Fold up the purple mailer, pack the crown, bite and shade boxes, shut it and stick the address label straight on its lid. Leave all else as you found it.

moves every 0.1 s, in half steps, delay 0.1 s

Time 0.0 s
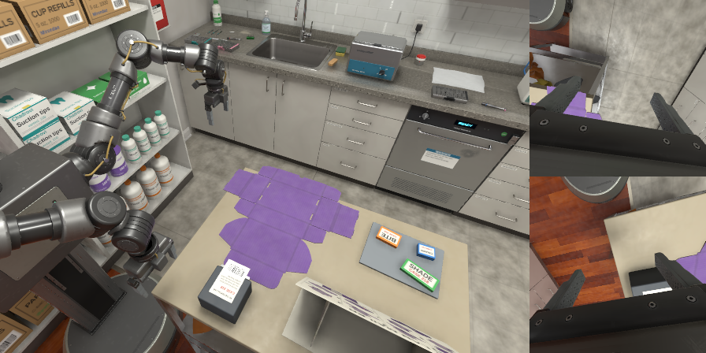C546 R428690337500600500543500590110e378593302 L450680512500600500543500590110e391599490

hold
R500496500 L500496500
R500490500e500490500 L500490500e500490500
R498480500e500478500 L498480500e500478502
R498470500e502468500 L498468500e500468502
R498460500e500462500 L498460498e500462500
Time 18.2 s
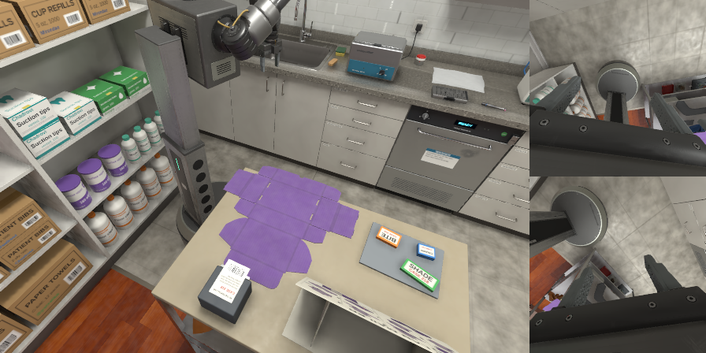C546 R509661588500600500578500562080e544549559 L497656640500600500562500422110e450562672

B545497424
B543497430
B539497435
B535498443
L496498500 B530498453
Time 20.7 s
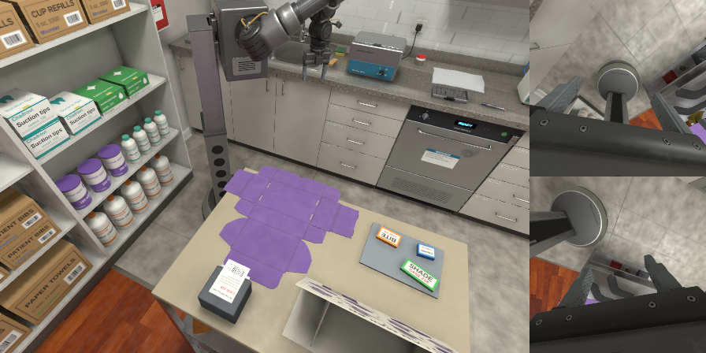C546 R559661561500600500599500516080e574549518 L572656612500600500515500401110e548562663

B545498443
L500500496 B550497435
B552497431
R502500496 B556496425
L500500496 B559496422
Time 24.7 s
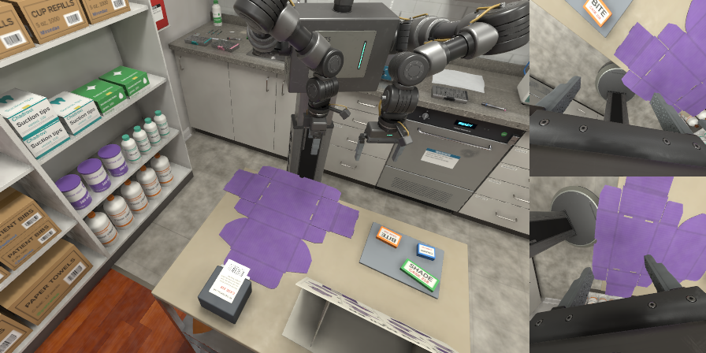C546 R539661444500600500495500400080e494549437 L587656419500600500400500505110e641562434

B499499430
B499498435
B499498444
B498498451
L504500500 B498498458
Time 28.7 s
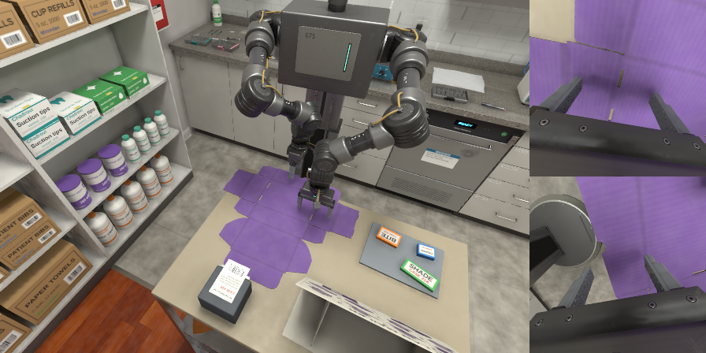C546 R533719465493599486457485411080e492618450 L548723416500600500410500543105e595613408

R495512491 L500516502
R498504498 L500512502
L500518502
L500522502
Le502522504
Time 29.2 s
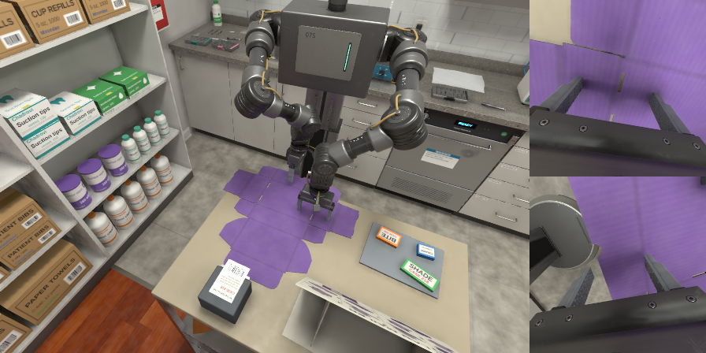C546 R532721464493599485458483411080e491620450 L548725415500600499410500543105e594616409

hold
hold
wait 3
R498500496
R499500494
hold
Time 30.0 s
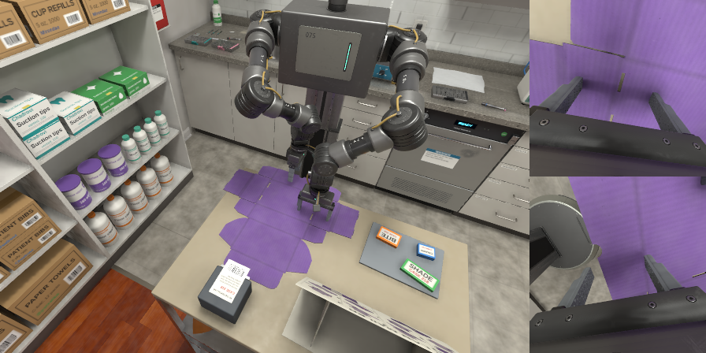C546 R532721464493599485458483411080e491620450 L548725415500600499410500543105e595617409

hold
hold
R495512491
R493520487
R493520487500500500500e489520507
R493514485e485522509
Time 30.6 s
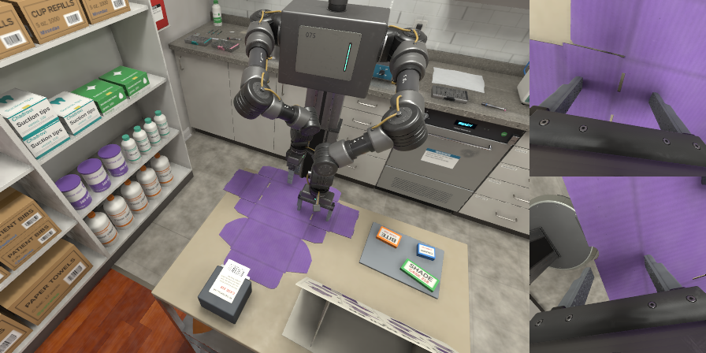C546 R532723462493599485458483411080e490622451 L548725415500600499410500543105e595617409

R493508485e481520508
R493502485e483514506
R495494489
R495488489
R495482487
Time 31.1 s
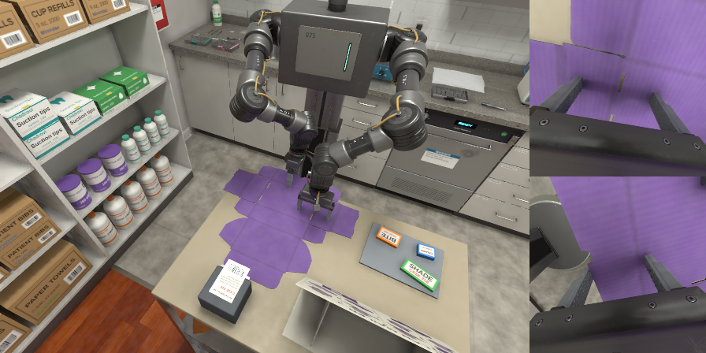C546 R531724460493599485458483411081e486626452 L548725415500600499410500543105e595617409

R493476485 L500522502
R492472481
R490470477
R489470469
R486474462500500500500
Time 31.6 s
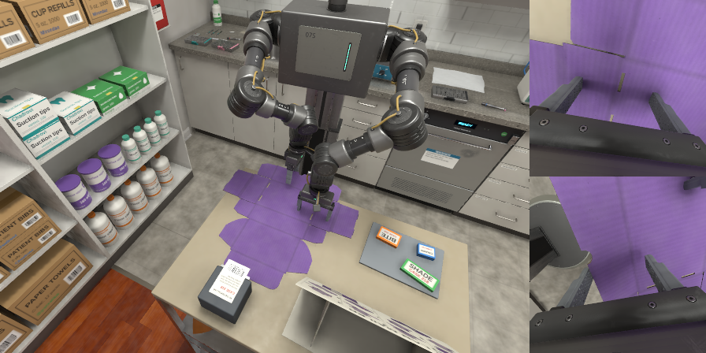C546 R530718459493599486458484411082e485620451 L548725415500600499409500542105e595617409

R486492464509502495507
R487510467515504489500
R493514473511504493500
hold
R496506483
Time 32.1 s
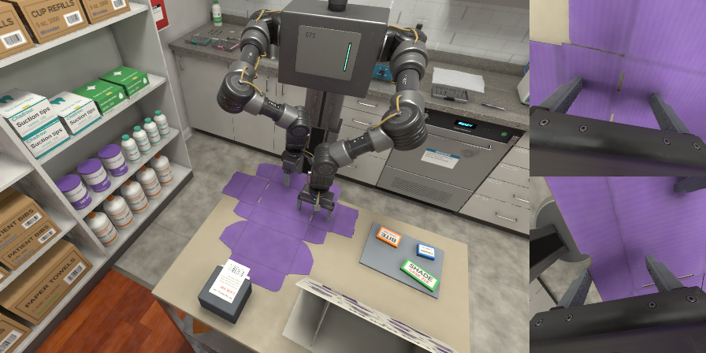C546 R528716455498600497458497409083e476617452 L548725415500600499409500542105e595617409

hold
hold
R495504487
hold
hold
R492496481496496500500
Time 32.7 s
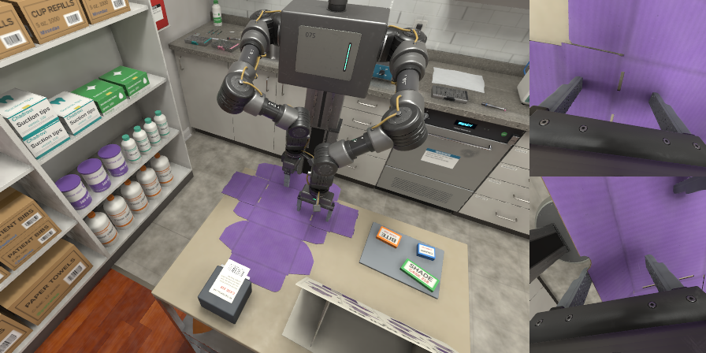C546 R528716454498600497458496410082e476617452 L548725415499600499409500542105e595617409

R491488473496494500500
R487486471498496502500
R487488471
R485490468
R485492470
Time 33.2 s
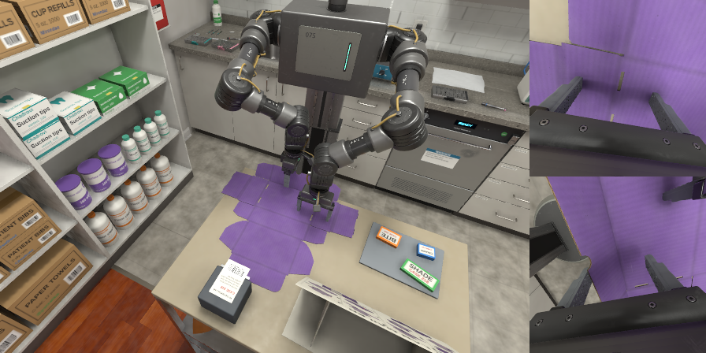C546 R527713451498600496461496408082e475614452 L548725415500600499409500542105e595617409

R488498479
R493502487
hold
hold
R497502494498500500490
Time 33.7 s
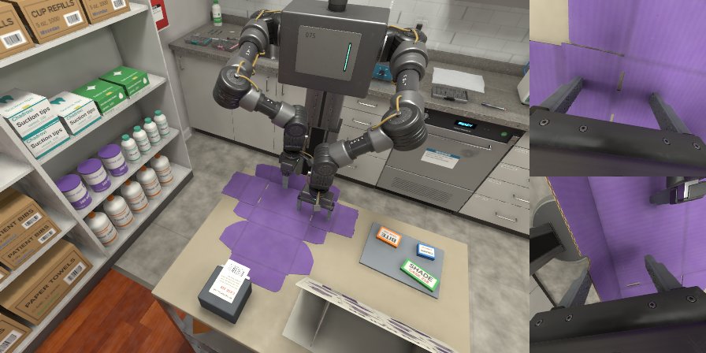C546 R525711447498600496461495408081e474612452 L548725415500600499409500542105e595617409

hold
R497504494500500502460
R497504494500500502460
R497504494500500500460
R497502494498500500470
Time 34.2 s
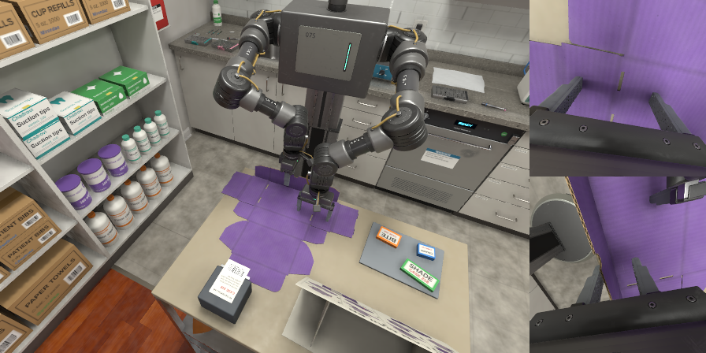C546 R525711447498600496461495408036e474612452 L548725415500600499409500542105e595617409

hold
hold
R498502496
R500510502
R503520508
R505526515
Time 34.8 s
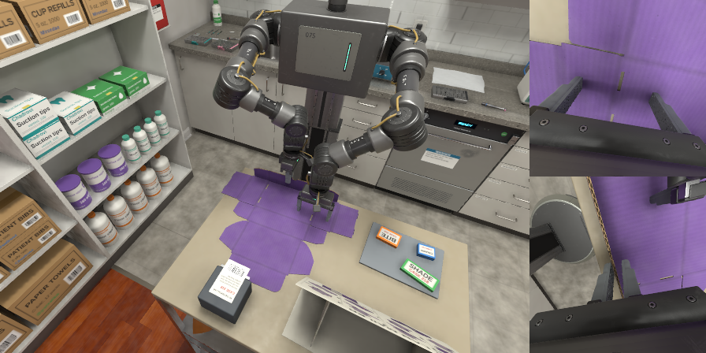C546 R525712448498600495461495408014e474613452 L548725415500600499409500542105e595617409

R505526515
R501516506
hold
hold
hold
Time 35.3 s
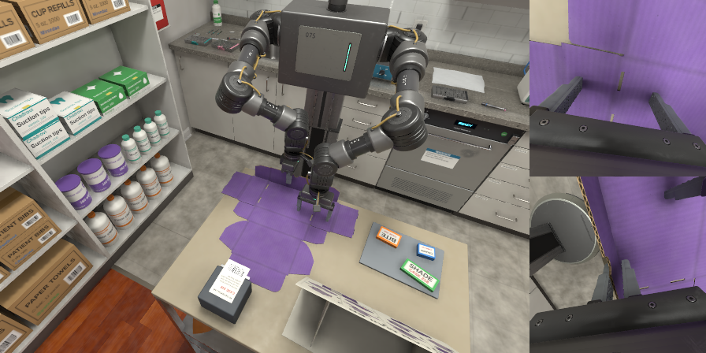C546 R526716451498600495461494408014e475617452 L548725415500600499409500542105e595617409

R498502496502500500486
hold
hold
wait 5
L502510504502502500500
L500490500502498500500
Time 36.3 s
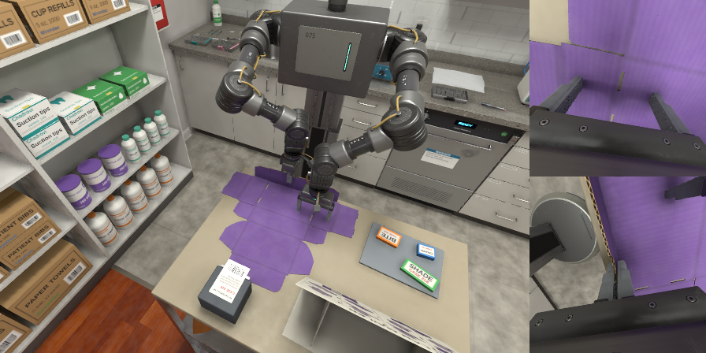C546 R526716451498600495461495408002e475617452 L548725415500600499409500542105e595617409

L500456498502496498500
L498420496500496500500
L505402492498498500500
L514398485496500498500
R502502502 L530408467492502495500
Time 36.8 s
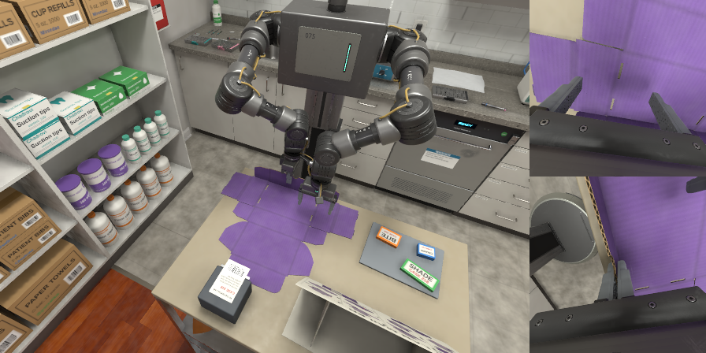C546 R526716450498600495461494408002e475617452 L548711414500600499408500539105e598607406

L546426444488504495500e535428494
L559440430484504494500
L566448424483504492500
L566452422483504492500
L564452422483504492500
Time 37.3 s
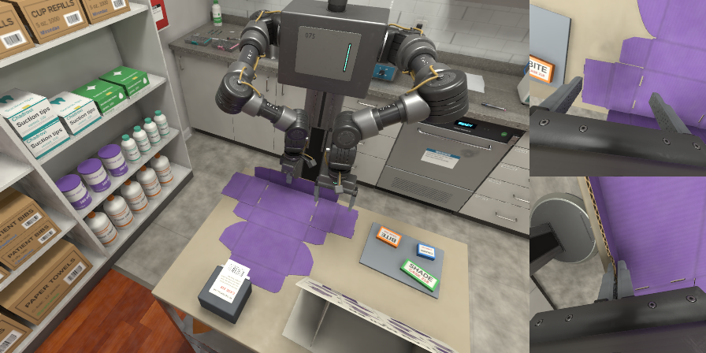C546 R526716451498600495461494408003e475617452 L561691399504599487409509541105e609589404

L550462441485504492500
L525480470
hold
hold
L498502500
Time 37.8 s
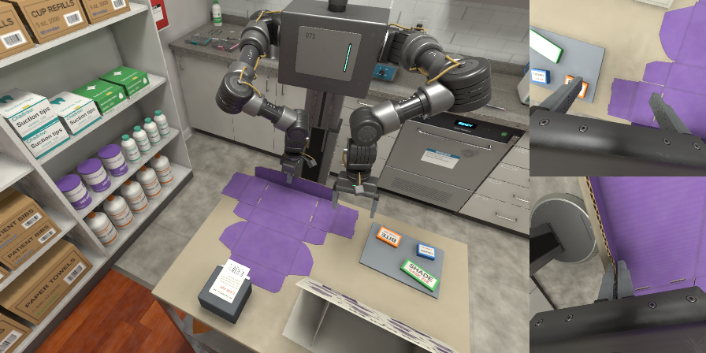C546 R526716451498600495461494408002e476617452 L571683387508597477411517543105e616583405

R504502502500504500500
R512502505500510500500
R517500508502516498500
R517500510506520497500
R515500508511520493500
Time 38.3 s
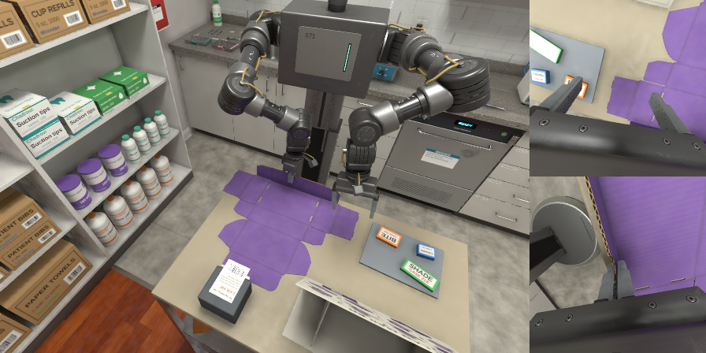C546 R528716451497600495455494411003e478618452 L571683387508597477411518542105e616583405

R510502501515520491500
R507502495517522488500
R505502490522524482500
R505502490526524479500
R503504488529526475500
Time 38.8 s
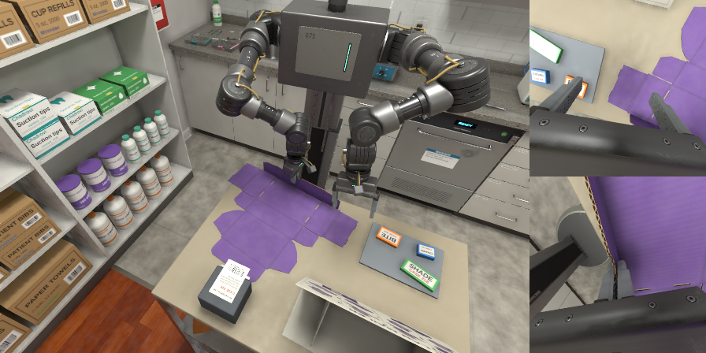C546 R531716451506599509439511421003e474620453 L571683387508597477411518542105e616583405

R503504488529528471500
R501506488530530467500
R501506486528532467500
R501508486526534464500
R501508486522534464500
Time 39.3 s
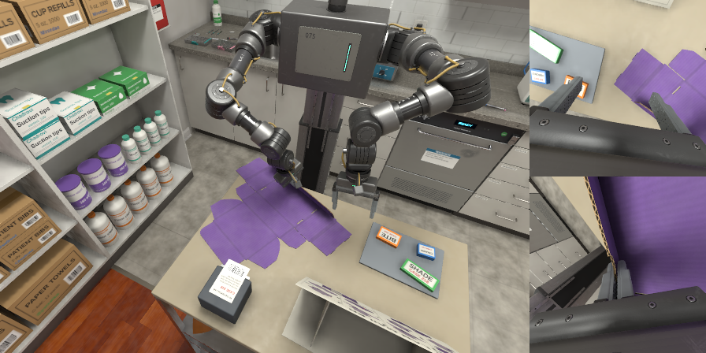C546 R532717448536589529430546446003e462628460 L571683387508597477411518542105e616583405

R500508484518536466500
R502508482515538469500
R502508482511540473500
R502506484506542479500
R504504484503544486500
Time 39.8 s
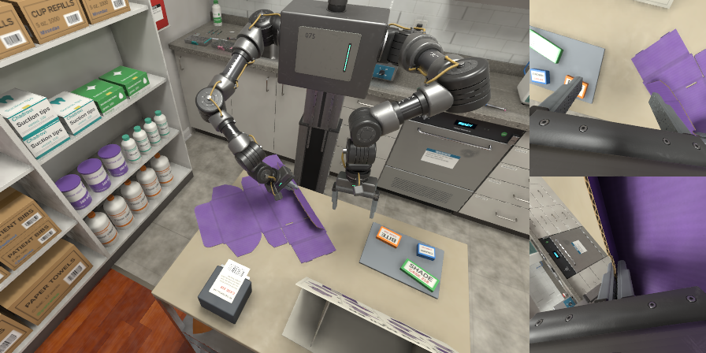C546 R532719443569569524435573478003e452640471 L571683387508597477411518542105e616583405

R504504482501544492500
R504504480500544496500
R504502480500548498500
R502502480502548502500e477528548
R502500478503548508500e487518531
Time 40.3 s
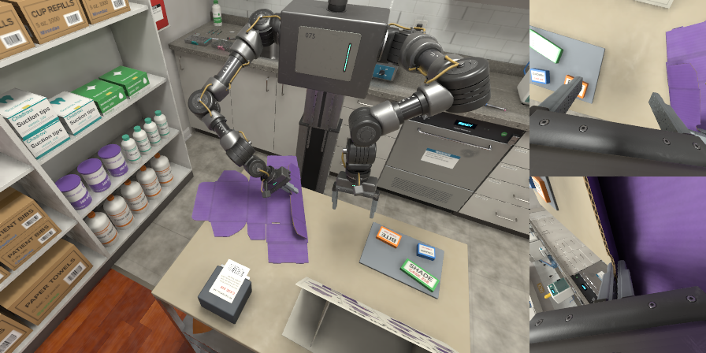C546 R533719438576565494435576504003e442650485 L571683387508597477411518542105e616583405

R502498476508548517500
R503496474511550525500
R503494474517548530500
R501496474523548532500
R499496474527546531500
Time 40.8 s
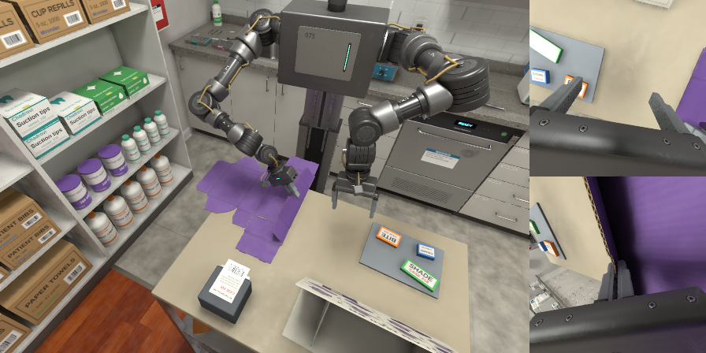C546 R533718431554578469432562538003e444652486 L571683387508597477411518542105e616583405

R495496471529546531500
R493496469531546529500
R491498471535546528500e599448418
R489498473536544524500e592430423
R483500474532544519500e583426436
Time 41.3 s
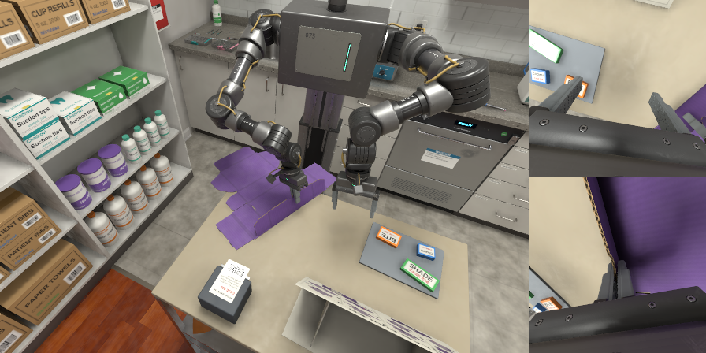C546 R532717423517596477443529577003e465642465 L571683387508597477411518542105e616583405

R477502473531544515500e571434453
R474502477525540511500e560450468
R474502479519538506500e547462477
R476502483514536505500e529476489
R475502487508534503500e513486493
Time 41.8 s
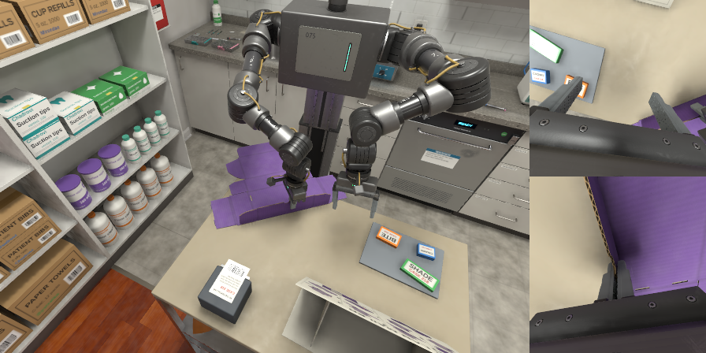C546 R526716417501600500475500597003e483626453 L571683387508597477411518542105e616583405

R477502490504532502500e500488498
R475502491500530502500e490490499
R477502494498528502500 L494510519504500502500
R478502496498526502500 L484530555514498505500
R480502498500524502500 L476544580519498506500
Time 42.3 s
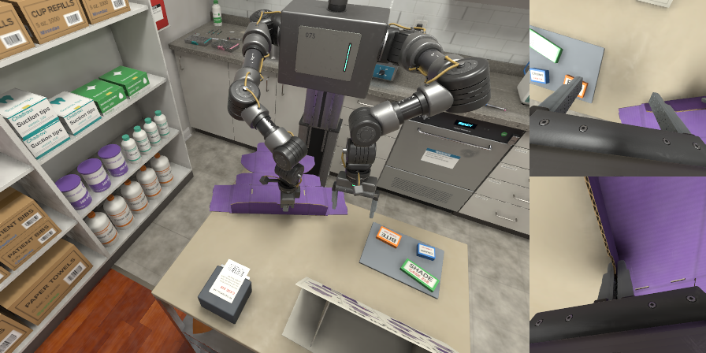C546 R520716415501600504505496600003e482623452 L571684389508597478411517543105e616583405

R480502498500524502500 L473546590521500508500e488534497
R482502498498522502500 L473546590521500508500
R484502500498520502500 L475546588521498508500
R484502500500520502500 L481536570516498506500
R484502500500520502500 L491516533508500503500
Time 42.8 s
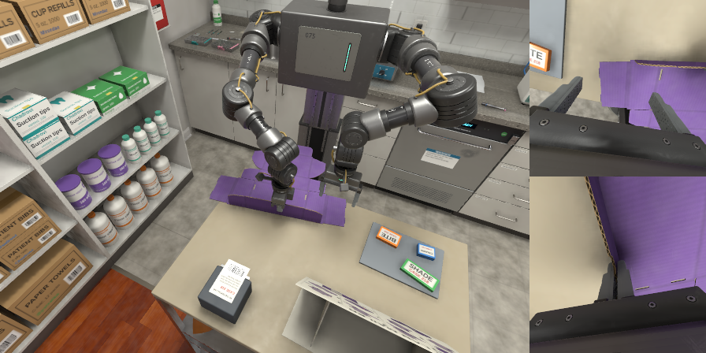C546 R515716414502600504527496596002e477624454 L564696411501600497410503543105e613594404

R484502500500518502500e488494503 L497504508
R484502500500518502500e488488501
R488502501498514502500e490490499
Re496498500
hold
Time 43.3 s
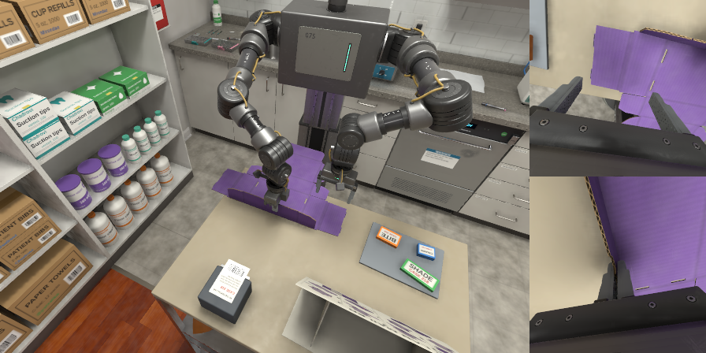C546 R511716415502600503542496591002e474623454 L563698416500600500410500543105e613596404

hold
R500502500500500500540
R500502500500500500540
R502502500500500502540
R502502500500500502540
R502500500500500500540
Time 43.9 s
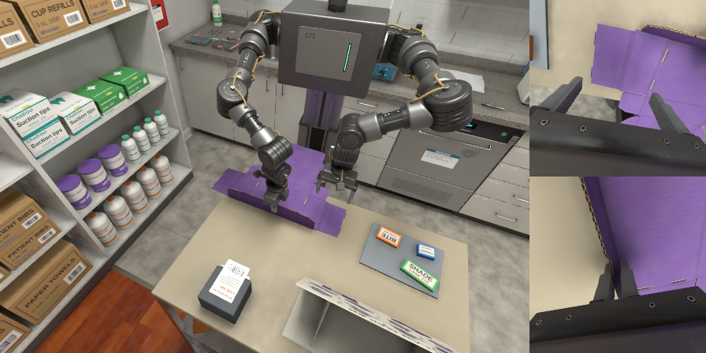C546 R511716415502600503543497590018e474623454 L563698416500600500410500543105e613596404

R500500500500500500533
hold
hold
R498476500
R496432498e483444492
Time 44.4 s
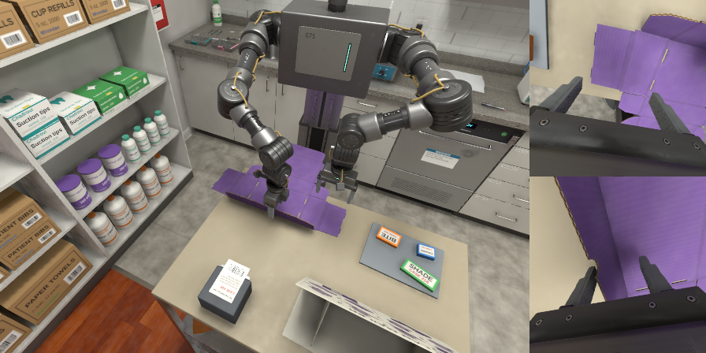C546 R511717415501600503543497590065e474623454 L563698416500600500410500543105e613596404

R475418507502498498500e462412494 L479502508
R441440528508500497500e441416506 L441508522
R413466543513500495500e421448526 L412512533
R399480548513500493500e414472535 L398514534
R396486550513500493500e415482542 L404526532
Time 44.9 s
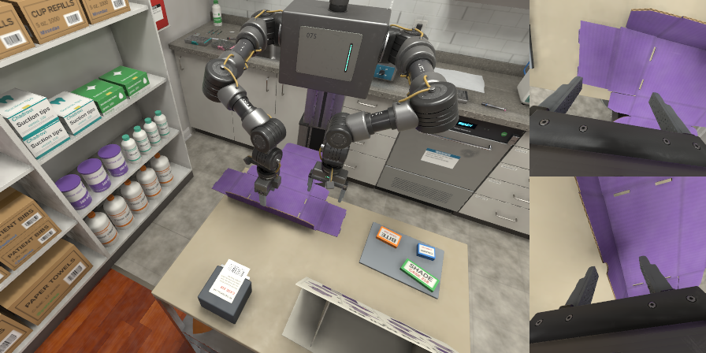C546 R501702419503600507543492590065e462607455 L553700419500600500410500543105e602598405

R400486550513500493500e421484542 L423548530
R428486537509500495500 L445568523
R468492519 L464586516
L481582510
L494562503
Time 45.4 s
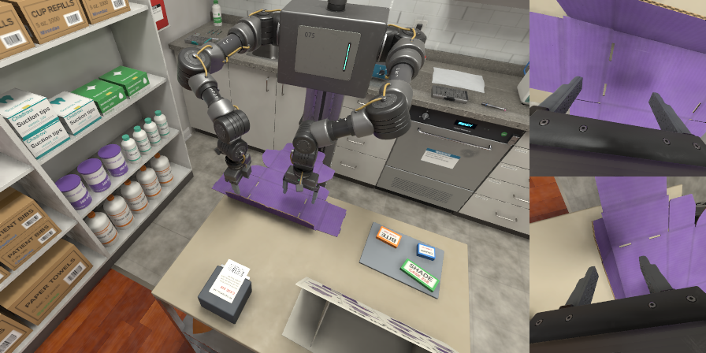C546 R479698429508599515542483589065e444603465 L533714426501600500410500543105e582611412

L500542500
L500526500
L500514500
L500512500
L502514500
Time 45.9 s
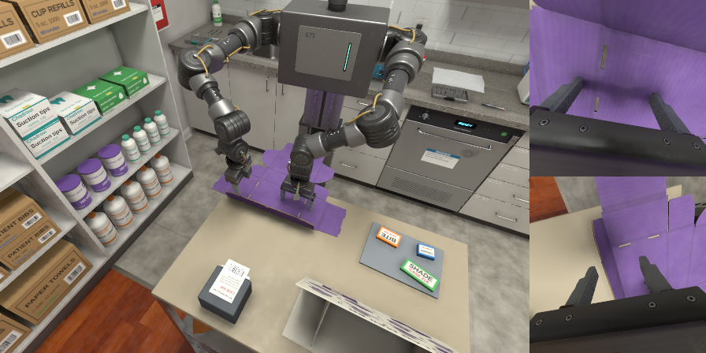C546 R480698429508599515542483589065e444603464 L532725427500600500410500543105e580619415

L502520500
L502522500
hold
hold
hold
R481502504504500498460
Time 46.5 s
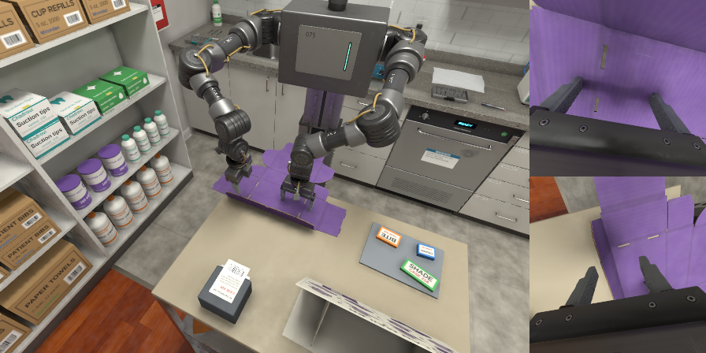C546 R480698430508599515542483589065e445603464 L532725427500600499410500543105e580619415

R465502512508500497460
R457504510508500497460
R458508502508500497460
R463516488506500497461
R470520477
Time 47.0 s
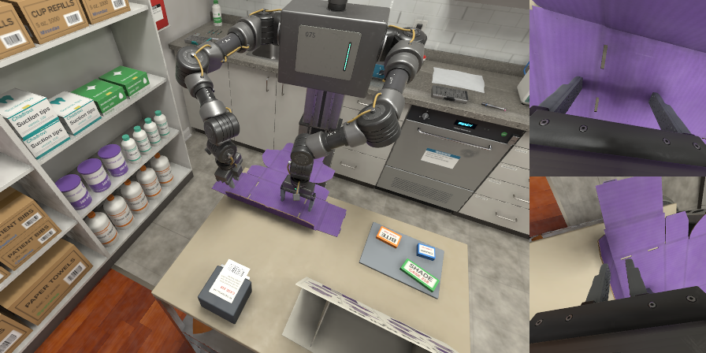C546 R471699432510597521542476588025e442604466 L532725427500600499410500543105e580619415

R475522469502500500500
R477522466
R478526464502500500500
R479534468
R489558487
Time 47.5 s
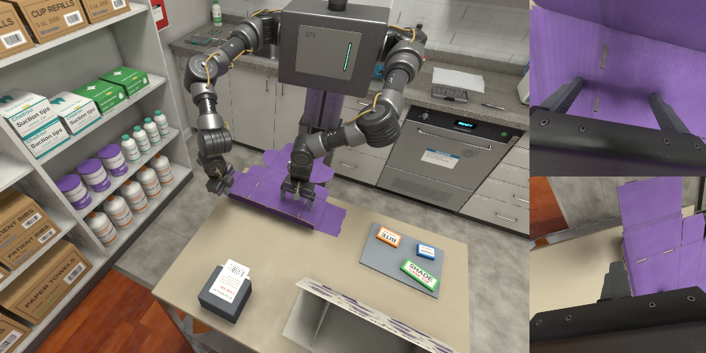C546 R465706424511597523541474587000e449608462 L532725427500600500410500543105e580619415

R503576510500500500500
R517560534
R528524545
R535500548
R542492542e466488521
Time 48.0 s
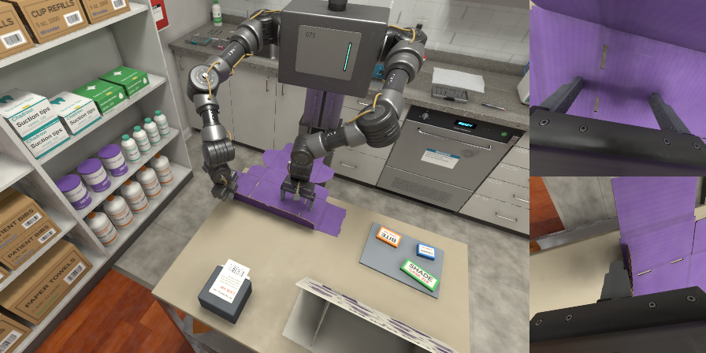C546 R468717431511597523541474587000e449617464 L532725427500600500410500543105e580619415

R549494533
R554496522
R559498508
R559500492
R555500475
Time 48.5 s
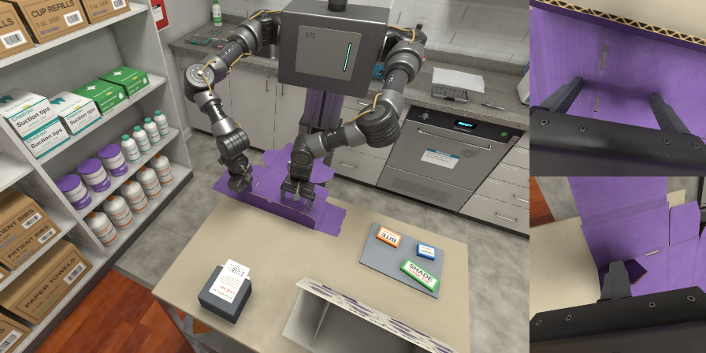C546 R482716438511597523542475587000e446616465 L532725427500600500410500543105e580619415

R552496459
R537498450
R522500446
R507504450
R498506460
